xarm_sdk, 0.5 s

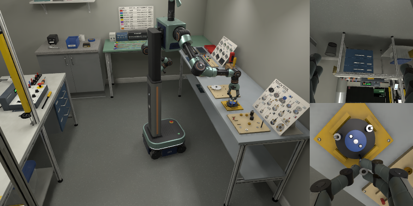R 422 -581 956, 6 -8 -100, 62 -78 10, 0, tips 0 -10 145, 12 7 146, -12 8 147. L -28 298 848, -76 10 -65, -14 -99 0, 126, tips 0 75 145, 12 -74 147, -12 -74 147. Base. Camera -720 -1947 1964, 25 80 -54, 95 -30 -1
right.set_servo_cartesian([422.4, -581.3, 955.6, 174.5, 0.1, 38.8])
right.set_gripper_position(3)
right.move_thumb(0.0, -10.0, 145.0)
right.move_index(11.5, 6.5, 146.0)
right.move_middle(-11.5, 8.4, 146.6)
left.set_servo_cartesian([-27.7, 297.8, 848.0, 179.8, 49.8, -8.1])
left.set_gripper_position(850)
left.move_thumb(0.0, 75.1, 145.5)
left.move_index(11.5, -74.1, 146.5)
left.move_middle(-11.5, -74.1, 146.5)
base.move(0.0, 0.0, 0.0)

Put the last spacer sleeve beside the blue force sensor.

right.set_servo_cartesian([422.7, -580.1, 949.5, 174.1, 0.4, 38.8])
right.set_gripper_position(0)
right.move_thumb(0.0, -2.7, 142.0)
right.move_index(11.5, 2.9, 144.9)
right.move_middle(-11.5, -0.3, 142.8)
left.set_servo_cartesian([-27.9, 297.6, 848.1, 179.7, 49.8, -8.2])
